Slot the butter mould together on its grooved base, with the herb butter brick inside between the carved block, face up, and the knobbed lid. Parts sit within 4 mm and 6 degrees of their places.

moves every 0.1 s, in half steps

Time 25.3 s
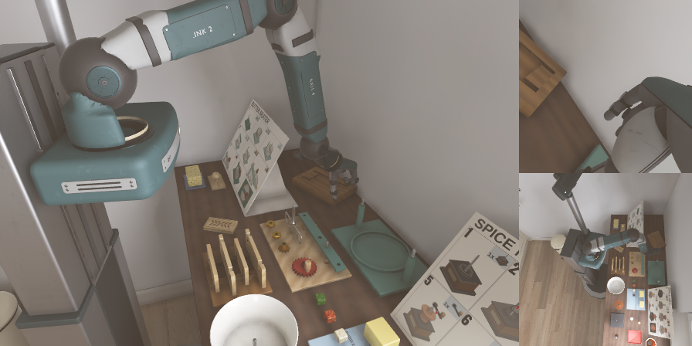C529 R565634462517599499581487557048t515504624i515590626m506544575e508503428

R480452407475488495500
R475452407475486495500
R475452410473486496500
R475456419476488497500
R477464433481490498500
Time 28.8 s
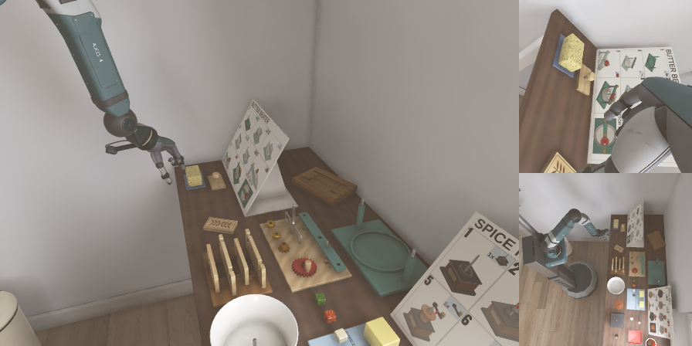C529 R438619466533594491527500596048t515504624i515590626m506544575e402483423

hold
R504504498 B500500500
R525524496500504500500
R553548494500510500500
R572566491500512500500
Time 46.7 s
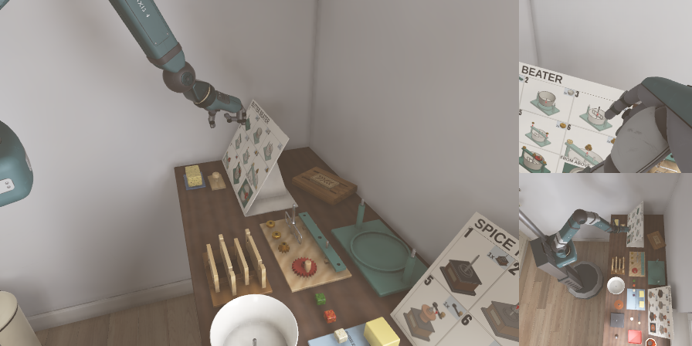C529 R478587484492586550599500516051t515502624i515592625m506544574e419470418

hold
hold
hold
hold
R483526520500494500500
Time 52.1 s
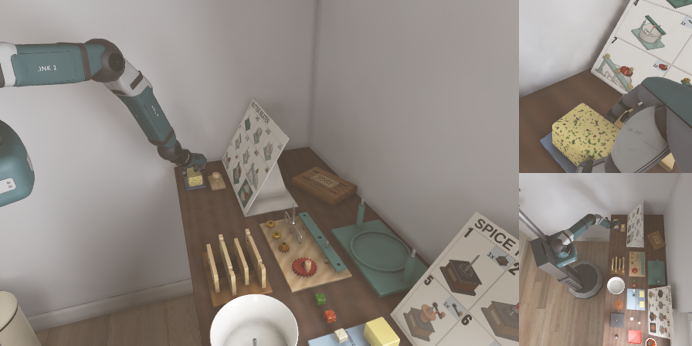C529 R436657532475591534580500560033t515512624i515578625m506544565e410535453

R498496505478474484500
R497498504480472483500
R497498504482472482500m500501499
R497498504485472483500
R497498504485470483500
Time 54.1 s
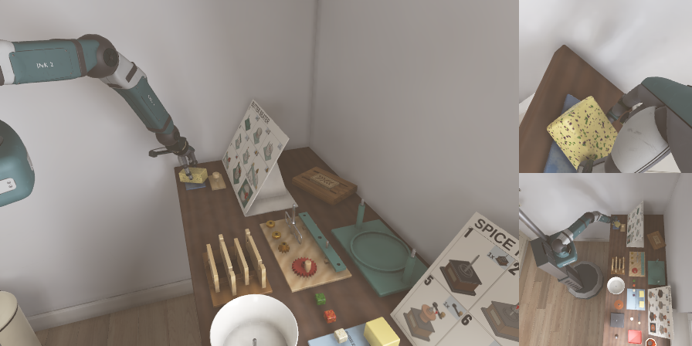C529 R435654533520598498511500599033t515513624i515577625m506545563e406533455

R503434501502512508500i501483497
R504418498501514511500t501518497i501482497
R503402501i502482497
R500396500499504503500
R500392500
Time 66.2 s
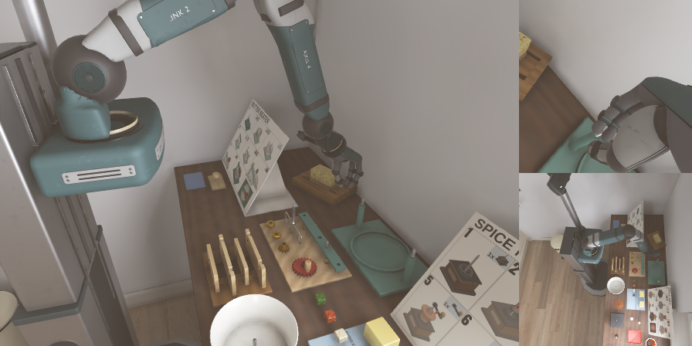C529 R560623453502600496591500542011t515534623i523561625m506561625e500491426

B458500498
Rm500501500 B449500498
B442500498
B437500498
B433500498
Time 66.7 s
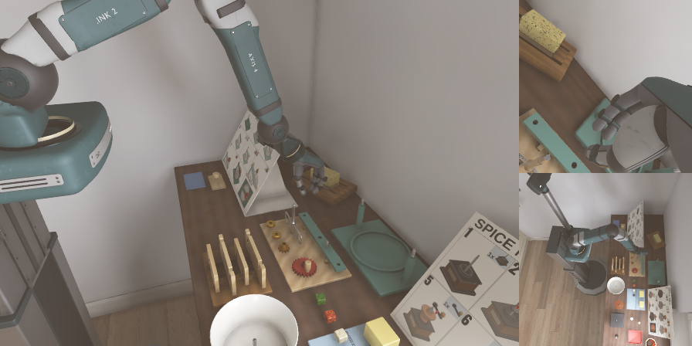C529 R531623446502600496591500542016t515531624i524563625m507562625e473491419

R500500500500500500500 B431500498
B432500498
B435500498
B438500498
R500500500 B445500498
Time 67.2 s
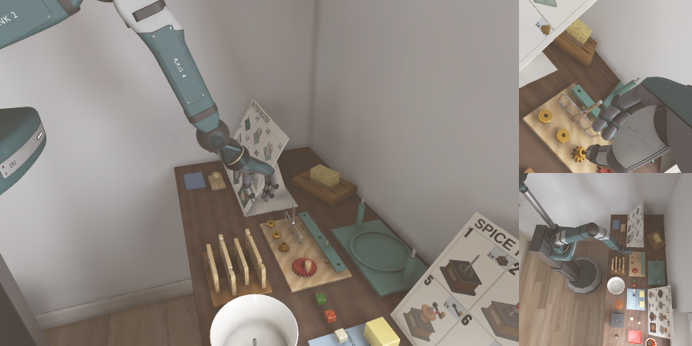C529 R498623437502600496591500541016t515531624i524563625m507563625e439491411

B452500499
B461500499
B471500499
B482500500
hold
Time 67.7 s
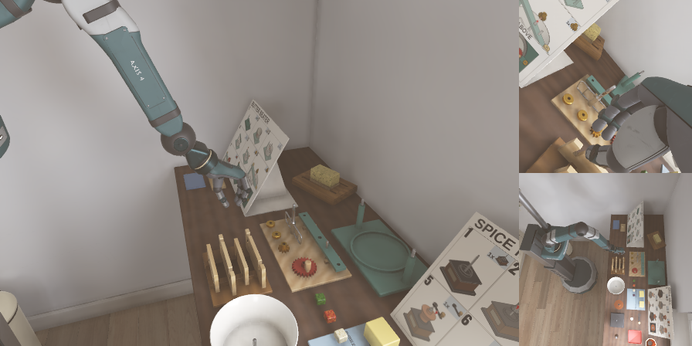C529 R482623433502600496591500541016t515531624i524563625m507563625e421491406

hold
R502504495 B500500500
R496510471500506500500
R488518441500510500500
R488528419500514500500
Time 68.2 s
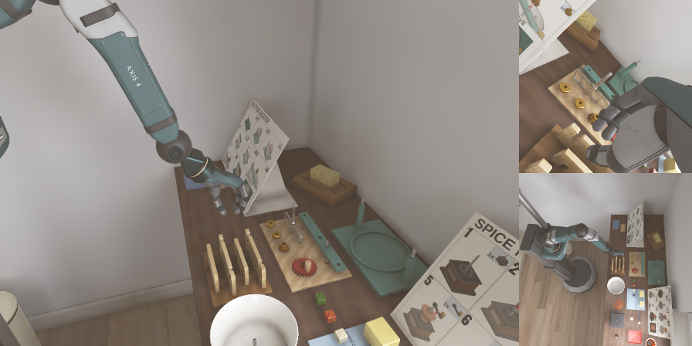C529 R481626425502600496593500536016t515531624i524563625m507563625e422492404

R489534412500516500500
R490530418500516500500
R489522434500512500500
R496512462
R498506483498502501500
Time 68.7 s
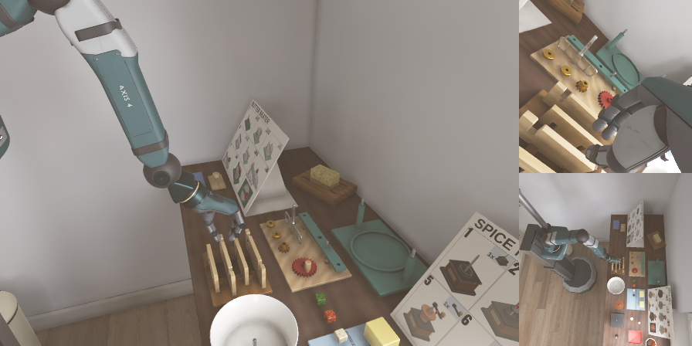C529 R478632409501600496597500526016t515531624i524563625m507563625e425495395

hold
hold
R502528504500498500500
R503558510499496498500
R503564510
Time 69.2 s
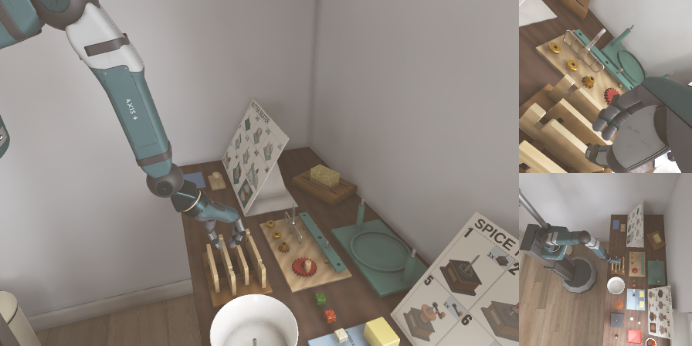C529 R479640410501600495596500528016t515531624i524563625m507563625e427500396

R501550506500498500500
R499542503
R499534503
R501522502
hold
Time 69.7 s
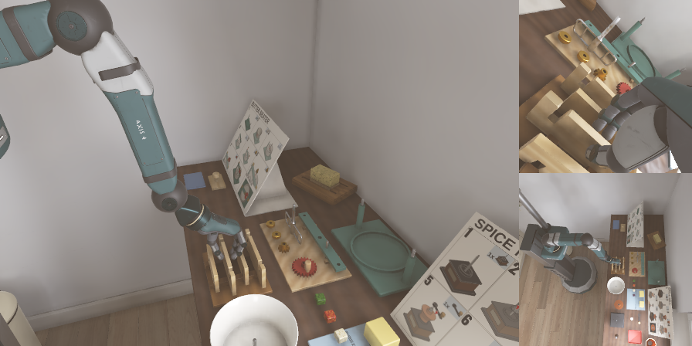C529 R479648411501600495596500528016t515531624i524563625m507563625e430510397

R499500498
Rt500505500i500496500m500495500
hold
Ri500496500m500495500
Rt500504500i500496500m500495500
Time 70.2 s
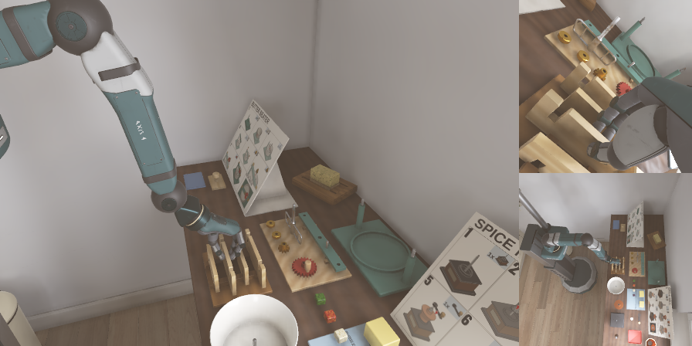C529 R479648411501600495596500528008t515535624i524559625m507558626e430510397

Rt500499500i500496500m500499500
Ri500495500
Rt500504499i500499500m500497499
Rt501511497i499498499m499495498
Rt502516495i498496498m499493497
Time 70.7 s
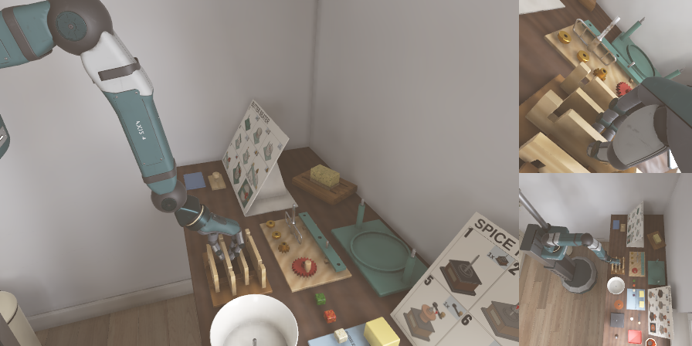C529 R479648411501600495596500528005t515536624i524557625m506556626e430510397

R500496500t502516494i498494497m499492496
R500476500t501515495
R500452500
R500428500
R503412496
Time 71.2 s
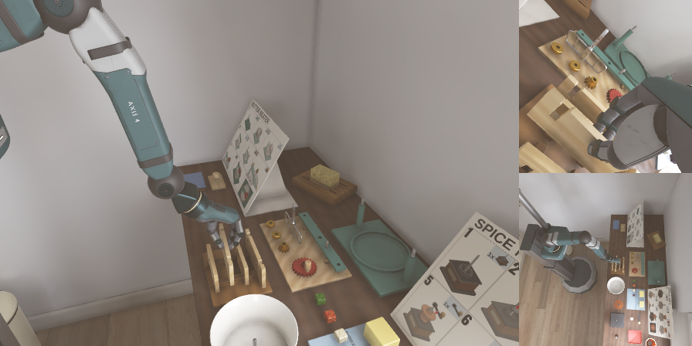C529 R479637411502600495596500528005t515537624i523557625m506556625e428502397

R520412481500504500500
R540424464500508500500
R558440446500512500500
R572450434500516500500
R577458430501516502500
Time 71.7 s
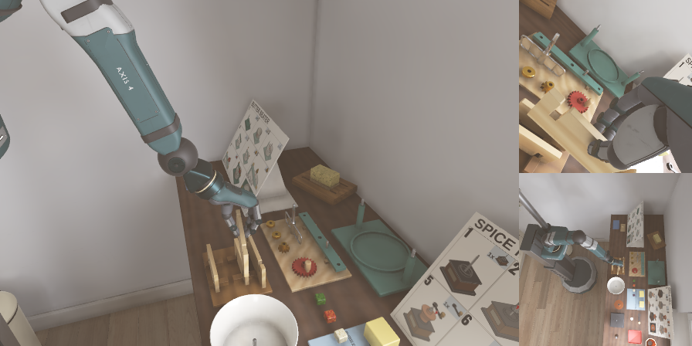C529 R492620399501600495598500518005t515537624i523557625m506556625e424489389

R576458428498514501500
R574458429500514500500
R572458430500514500500
R563464439500510500500
R547472451499508498500
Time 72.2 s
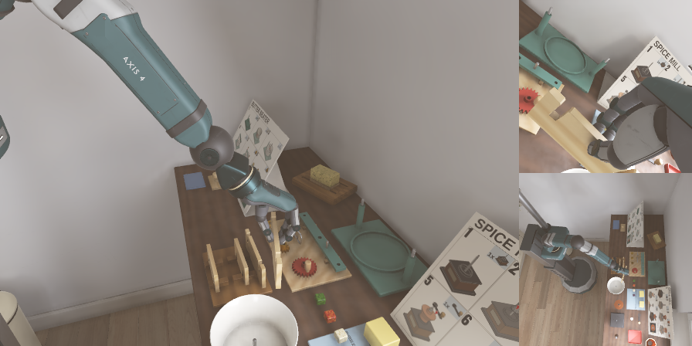C529 R510610382500600495600501507005t515537624i523557625m506556625e424489380

R527484473
R508494489
hold
hold
hold
B506500506
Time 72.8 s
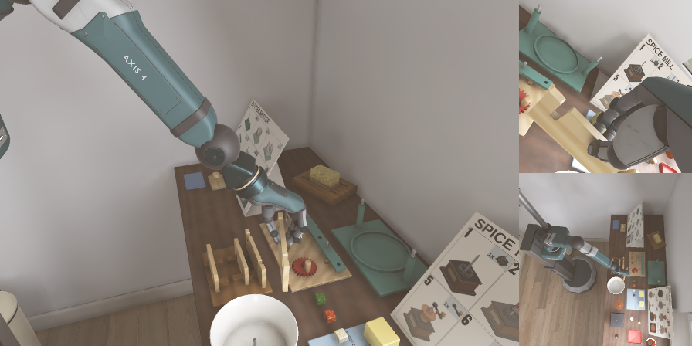C529 R512608380500600495600500506005t515537624i523557625m506556625e425490378

R500500500 B515500516
B526501529
R504504504t500514496 B537501540
B547502549
B554503558
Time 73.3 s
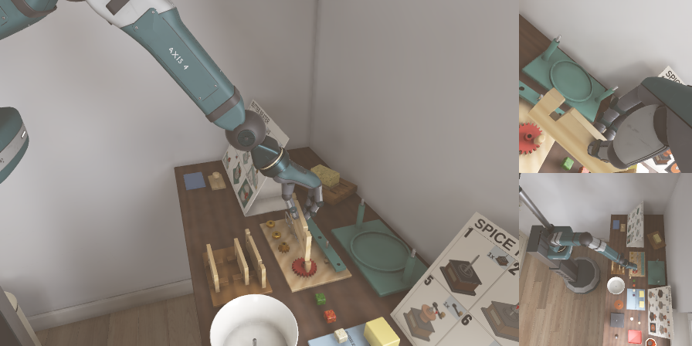C529 R525608404501600495599500517005t515536624i523557625m506556625e439490393

R502502504 B560504565
B565504569
B568504571
B569505573
B568505572
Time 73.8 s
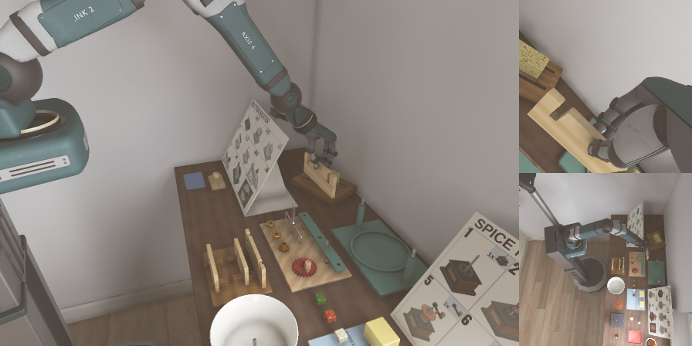C529 R545609464502600495591500542005t515536625i523557625m506556625e463490430

B565504568
B560504562
B554503557
B546503548
R499498498 B537502538
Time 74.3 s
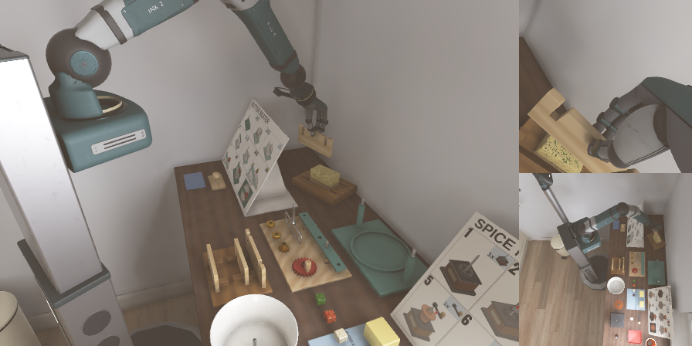C529 R548609519503600496579500561005t515536625i523557625m506556625e477490468

B526501527
R500496496 B515501515
R500496496
hold
hold
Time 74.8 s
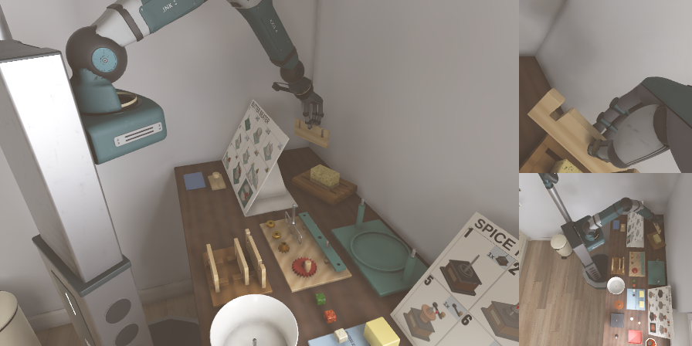C529 R548608531504600496576500565005t515536625i523557625m506556625e479490477

hold
hold
hold
hold
hold
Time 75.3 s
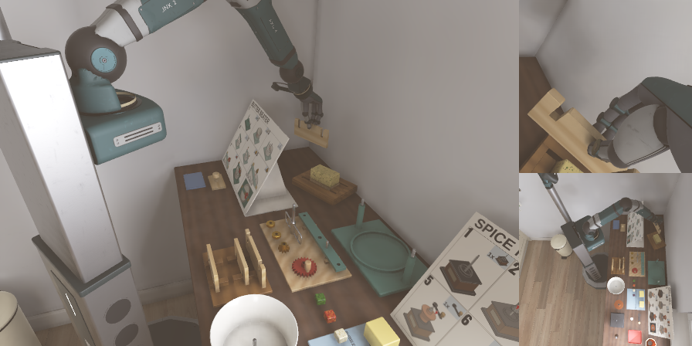C529 R548608531504600496576500565005t515536625i523557625m506556625e479490477

hold
R524520490498498496500
R551540481495498494500
R570556474494498492500
R576558473494496492500
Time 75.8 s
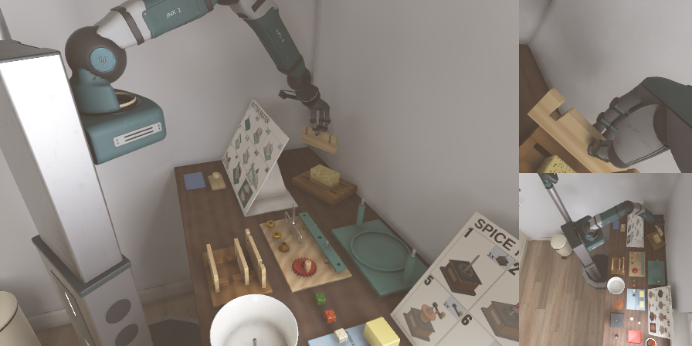C529 R557615528507600493575499566005t515536625i523557625m506556625e484499476

R563550475494496492500
R546538481496498493500
R525520487
Rt499514495
R502498499
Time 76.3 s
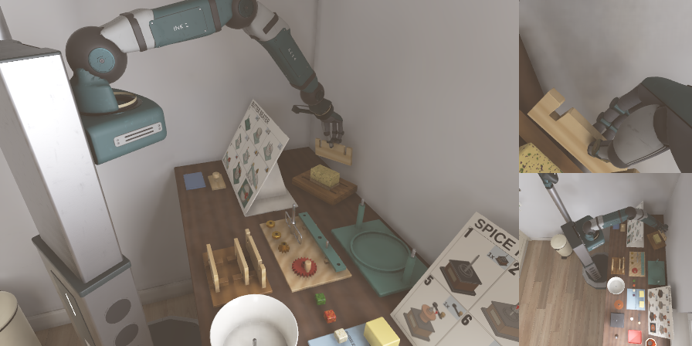C529 R567624524511599490574498567005t515536625i523557625m506556625e489510475

hold
R502504499
R504526496496502506500
R508552494495504512500
R507564496493502513500
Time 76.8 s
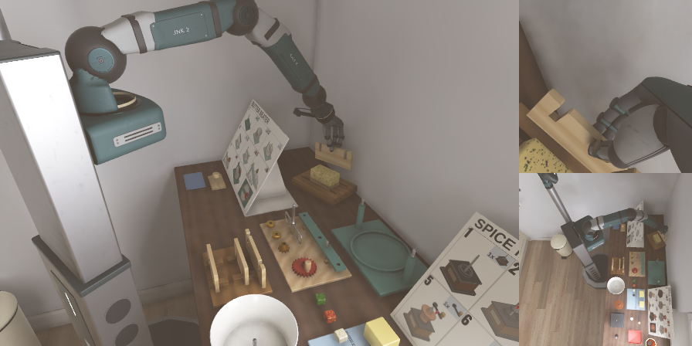C529 R568629523507599488575503566005t514537624i523557625m506556625e490515475

R504562498494502510500
R499550498
R496538497499500503500
R499520498
hold
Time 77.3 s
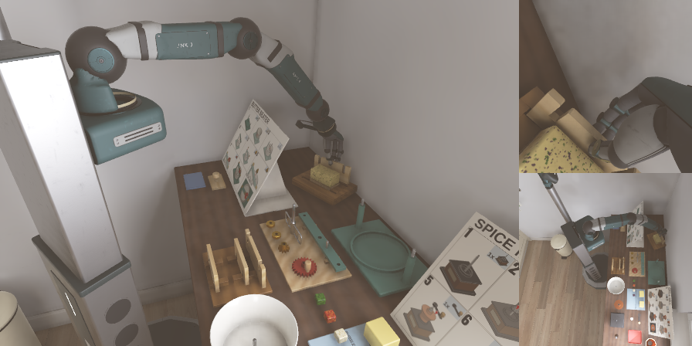C529 R568642523501599485575509566005t514536624i523557625m506556625e491528475

hold
hold
R499504498502502499500
R500510496502504499500
R501510497t500514495i500495498m500491496
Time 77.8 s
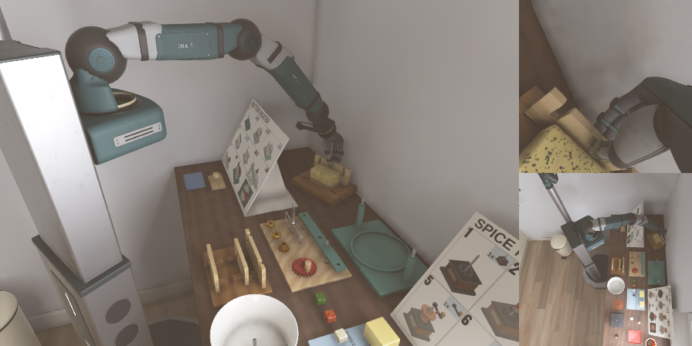C529 R568642522502599486576508565005t514537624i523556625m506557625e491528475

R503508501
R498508505500500500500
R492508506
R492510502
R495514498t503514495i499496499
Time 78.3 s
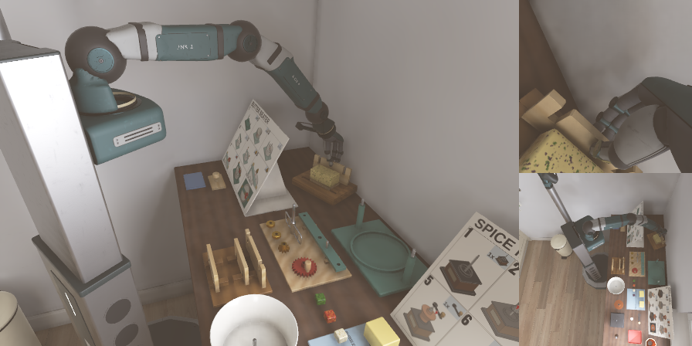C529 R568643523502599487576507565004t512537624i524556624m507557626e491529475

R496514497
hold
hold
hold
hold
hold
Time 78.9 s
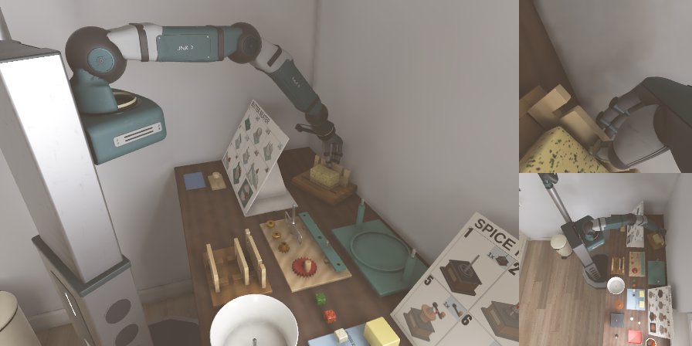C529 R568644523502599486576508565005t514537624i524557625m507556626e491530475

Rt501507498i499497499m499495498
Rt499500500i500499500m500499500
Rt500498500i500502500m500502500
Rt500497500i500503500m500503500
Ri500503500
hold
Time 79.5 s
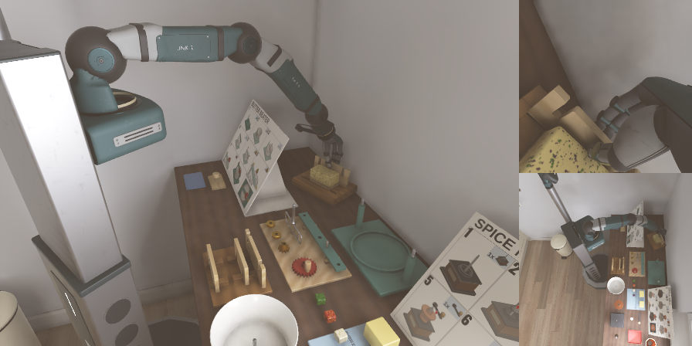C529 R567644523502599486576508565011t513534624i524560625m507559626e491530475

Ri500500499
Ri500499500
hold
R500496500
Rt502505500i500495500m499494499
hold
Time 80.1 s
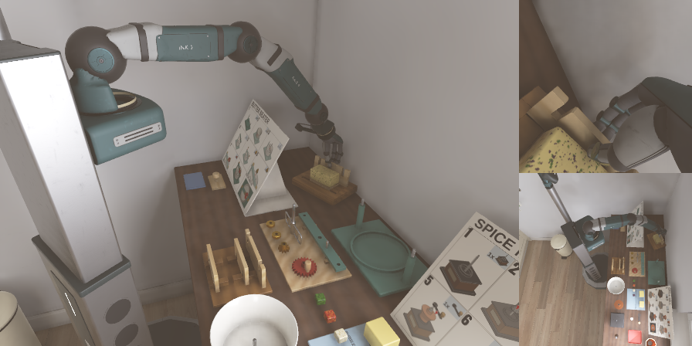C529 R567644523502599486576508565008t514534625i524558626m507557626e491530475

Rt501505500i500494500m499494500
Rt501503499i499498499m500499499
Rt501509497i498497498m500497498
Rt502515494i498495497m499495496
Rt502516495i499494498m499493497
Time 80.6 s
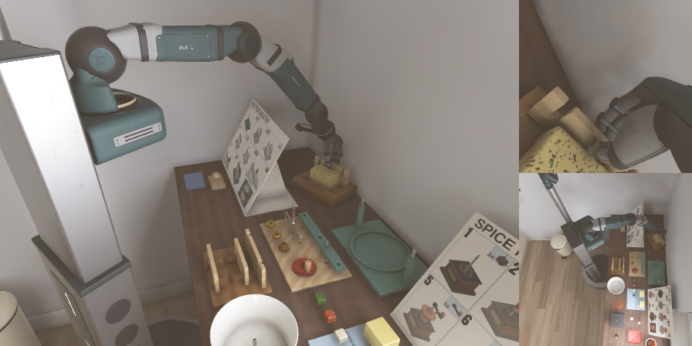C529 R567644523502599486576508565005t515536624i524557625m506556625e491530475

Ri499493498
R500498500
Rt502514495
hold
R500498500499498498500
R497492499500496496500
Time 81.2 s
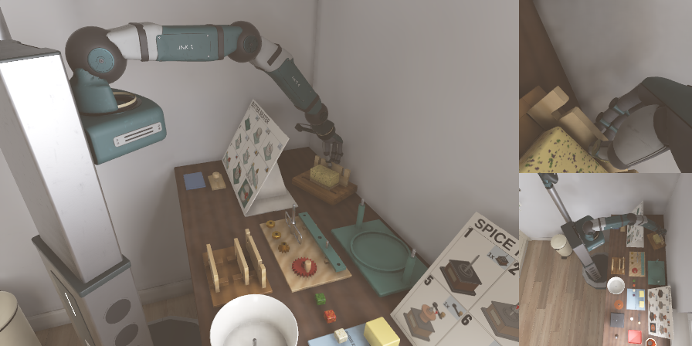C529 R567644523503599486575507566005t515536624i524557626m506556626e491530475

R497492499500496496500
hold
R500498500
hold
hold
Rt501514495m500493496
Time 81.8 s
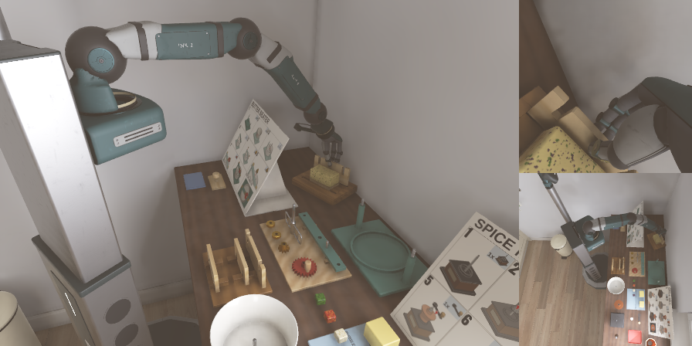C529 R567643523504599486574506567005t515536624i524557626m506556626e491528475

hold
R502504499499498498500
R503508496
R504506498499498498500
R504504503
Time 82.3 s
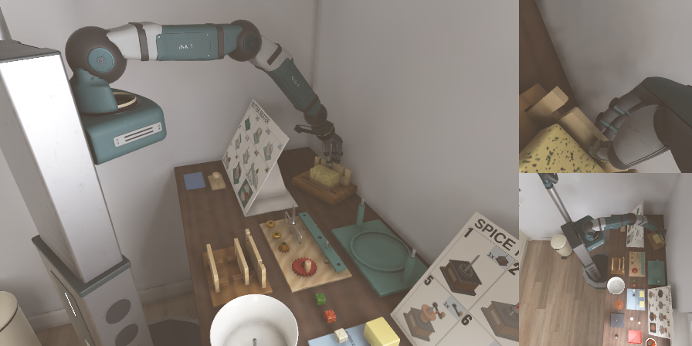C529 R568644523506599486574505568005t515536624i524557626m507556625e491529475

R499502507
R495502507500498500500
R496504502
R499508498500500500500
hold
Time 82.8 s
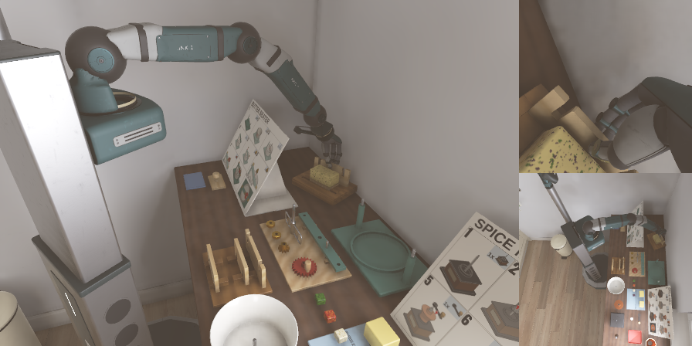C529 R568645523506599485573506568005t515537624i524557626m507556625e491530476

hold
hold
R501500502
R502500504t500510497i499494498m499494498
R502500504t500503499i500498499m500498499
Rt500499500i500501500m500501500
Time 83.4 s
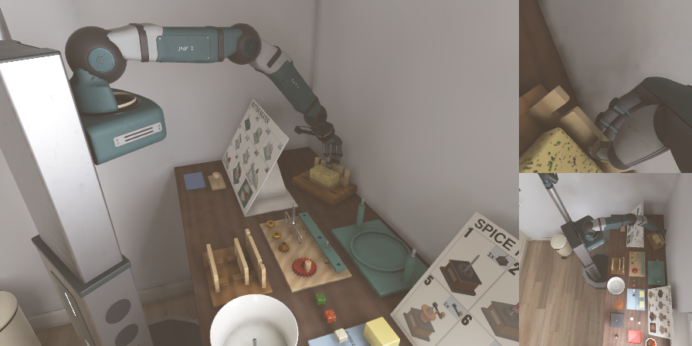C529 R568645524506599486573506568006t514536624i524557626m507556626e491531476

Rt500497500i500503500m500503500
hold
Ri500502500
R500498500
R500496500
